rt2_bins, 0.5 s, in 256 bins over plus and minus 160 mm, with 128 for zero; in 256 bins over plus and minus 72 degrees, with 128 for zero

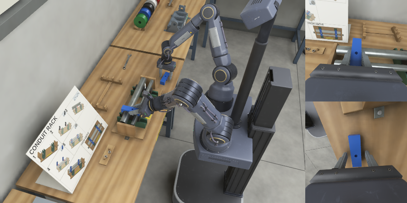R 409 -304 23, 0 0 -100, 99 -16 0, 56. L 508 110 119, 83 -4 -56, -6 -100 0, 30. Base. Camera 193 1067 1245, 15 -67 -73, -97 -23 1

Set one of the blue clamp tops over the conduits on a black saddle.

0 128 128 128 128 128 128 126 128 128 114 128 128 128 200 128 128 128
